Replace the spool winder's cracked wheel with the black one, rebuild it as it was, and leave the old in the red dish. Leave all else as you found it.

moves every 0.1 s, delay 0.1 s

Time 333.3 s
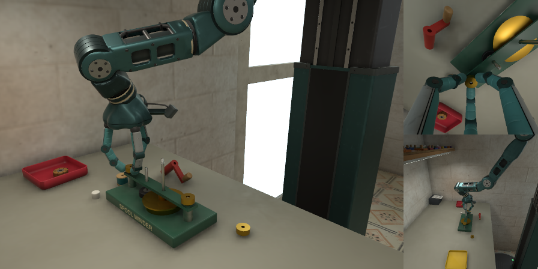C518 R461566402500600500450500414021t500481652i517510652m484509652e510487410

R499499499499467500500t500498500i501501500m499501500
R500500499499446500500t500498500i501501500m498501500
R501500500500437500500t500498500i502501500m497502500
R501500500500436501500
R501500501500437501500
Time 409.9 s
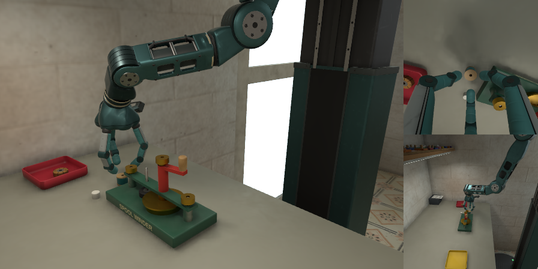C518 R452575417500600500561500421041t500471652i525514652m475514652e522494419

R500520500
R500512500
R500504500
hold
Rt500502500i498499500m502499500
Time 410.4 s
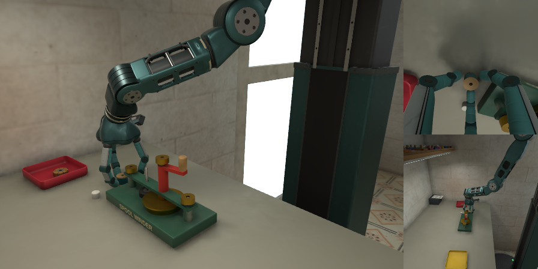C518 R451580417500600500561500421041t500471652i525514652m475514652e519493418

Rt500508500i493496500m507496500
Rt500501500i499499500m501499500
Rt500504499i494497498m506497498
Rt500503500i497498500m503499500
hold
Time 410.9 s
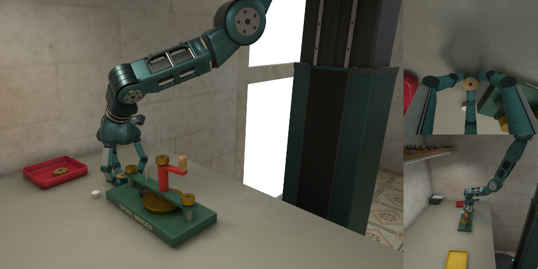C518 R452580417500600500561500421030t500476652i520511652m480511651e519493418

Rt500503501i498499501m502499501
Rt500501500i499499500m501500500
Rt500503498i495497497m505497497
Rt500507496i491495495m509495495
Rt500508496i490494495m510494495
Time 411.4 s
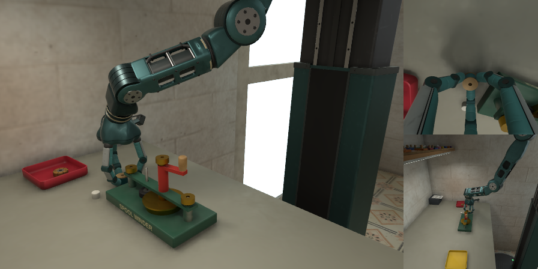C518 R452580417500600500561500421024t500479652i517510652m483510651e519493418

hold
hold
R500490500
R500480499
R501470498500499500500
R504466495500498500500
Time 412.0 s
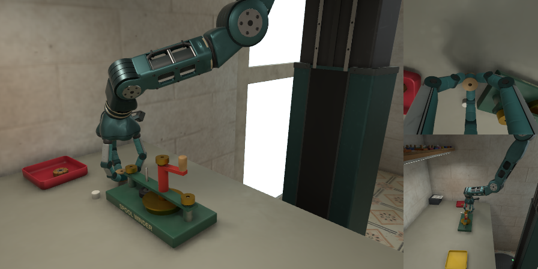C518 R452573416500600500562500421024t500479652i517510651m483510651e523494419

R510466488500495500500
R517468478500492500500
R525469467500489500500
R532470460500486499500
R534477458500485499500
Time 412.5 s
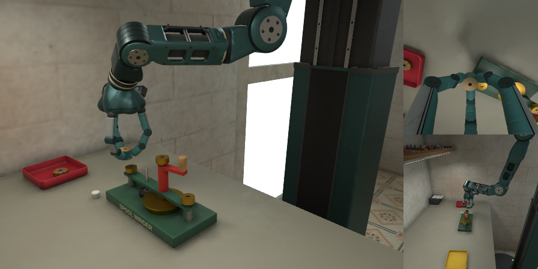C518 R462556404499600500573500432024t500479652i517510651m483510651e535497419

R531486461500486499500
R521500473500490499500
R511510485500494499500
R504510494
R501504498499499500500
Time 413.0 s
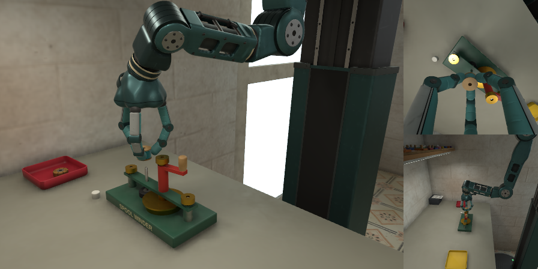C518 R471555392500600501583500444024t500479652i517510651m483510651e540498419

hold
R500500500
hold
hold
R500503500
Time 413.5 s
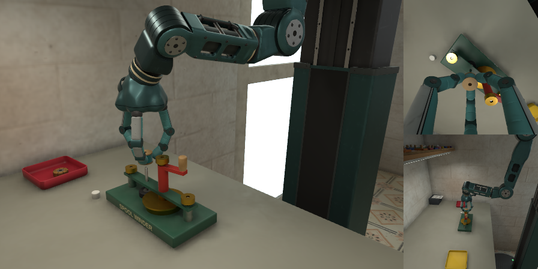C518 R471556392500600500583500444024t500479652i517510651m483510651e540498420

R501505500
R501506500
R501506500
R500507500
R500507500
